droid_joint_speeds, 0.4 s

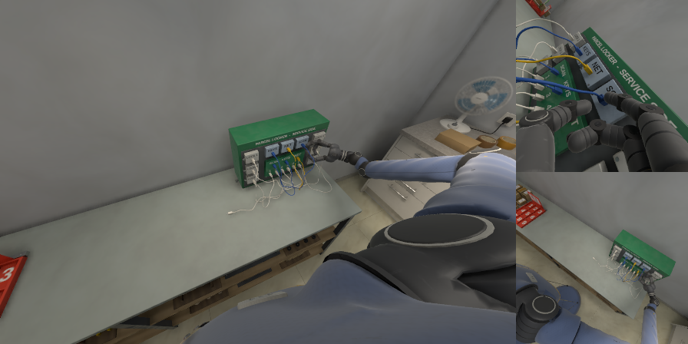R joints 34 76 -79 74 47 48 127, 748 -642 269, 70 71 2, 41 -44 80, 0, tips 0 -28 170, 15 13 178, -15 -25 119. Torso joints 931. Base. Head -24 47. Camera 129 -44 926, 62 -27 -73, -40 -92 0

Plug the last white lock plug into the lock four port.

[-0.26, 0.25, 0.05, 0.20, 0.28, 0.08, -0.01, 1.00, 0.000, 0.000, 0.000, 0.000, 0.000, 0.000, 0.000, 0.000, 0.000, 0.000, 0.000, 0.000, 0.000, 0.00, 0.00]
